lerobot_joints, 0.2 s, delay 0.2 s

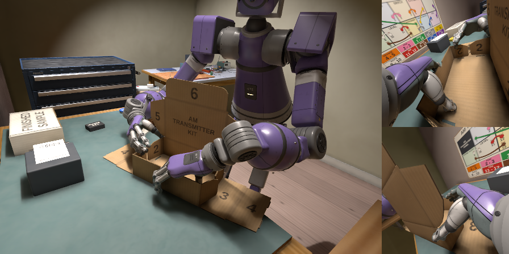R joints 31 35 -11 100 106 -47 -9, 476 -109 83, -8 91 -40, 95 19 25, 96, tips 15 -11 123, 21 106 124, 4 106 125, -10 108 121. L joints 59 16 -22 86 60 -77 -27, 545 37 37, -10 -26 -96, -58 80 -15, 87, tips 14 4 124, 20 -99 125, 4 -97 125, -12 -92 122. Torso joints 421. Base. Camera 917 334 419, -74 -53 -41, -60 80 5
{"right_j1.pos": 31.2, "right_j2.pos": 35.3, "right_j3.pos": -10.7, "right_j4.pos": 99.8, "right_j5.pos": 106.4, "right_j6.pos": -47.2, "right_j7.pos": -8.8, "right_grip.pos": 100, "right_thumb_x.pos": 15.5, "right_thumb_y.pos": -10.8, "right_thumb_z.pos": 122.7, "right_index_x.pos": 21.2, "right_index_y.pos": 105.6, "right_index_z.pos": 124.2, "right_middle_x.pos": 4.3, "right_middle_y.pos": 106.4, "right_middle_z.pos": 125.5, "right_ring_x.pos": -9.7, "right_ring_y.pos": 107.6, "right_ring_z.pos": 121.5, "left_j1.pos": 59.3, "left_j2.pos": 15.9, "left_j3.pos": -22.0, "left_j4.pos": 85.9, "left_j5.pos": 60.0, "left_j6.pos": -76.5, "left_j7.pos": -26.7, "left_grip.pos": 91, "left_thumb_x.pos": 13.5, "left_thumb_y.pos": 4.0, "left_thumb_z.pos": 123.9, "left_index_x.pos": 20.0, "left_index_y.pos": -98.8, "left_index_z.pos": 125.2, "left_middle_x.pos": 3.7, "left_middle_y.pos": -97.0, "left_middle_z.pos": 125.4, "left_ring_x.pos": -12.5, "left_ring_y.pos": -92.2, "left_ring_z.pos": 121.8, "t1.pos": 420.8, "forward.pos": 0.0, "left.pos": 0.0, "turn_left.pos": 0.0}

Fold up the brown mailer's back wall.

{"right_j1.pos": 32.0, "right_j2.pos": 35.5, "right_j3.pos": -11.8, "right_j4.pos": 98.7, "right_j5.pos": 105.8, "right_j6.pos": -47.4, "right_j7.pos": -6.8, "right_grip.pos": 91, "right_thumb_x.pos": 15.7, "right_thumb_y.pos": -7.3, "right_thumb_z.pos": 123.7, "right_index_x.pos": 21.1, "right_index_y.pos": 105.7, "right_index_z.pos": 124.6, "right_middle_x.pos": 4.2, "right_middle_y.pos": 106.3, "right_middle_z.pos": 125.5, "right_ring_x.pos": -23.5, "right_ring_y.pos": 102.5, "right_ring_z.pos": 122.6, "left_j1.pos": 58.2, "left_j2.pos": 15.1, "left_j3.pos": -20.9, "left_j4.pos": 85.2, "left_j5.pos": 60.3, "left_j6.pos": -75.7, "left_j7.pos": -28.5, "left_grip.pos": 90, "left_thumb_x.pos": 15.2, "left_thumb_y.pos": 4.1, "left_thumb_z.pos": 124.2, "left_index_x.pos": 21.3, "left_index_y.pos": -97.4, "left_index_z.pos": 126.1, "left_middle_x.pos": 3.7, "left_middle_y.pos": -97.6, "left_middle_z.pos": 125.3, "left_ring_x.pos": -12.5, "left_ring_y.pos": -92.0, "left_ring_z.pos": 121.8, "t1.pos": 419.5, "forward.pos": -0.1, "left.pos": 0.1, "turn_left.pos": 0.0}
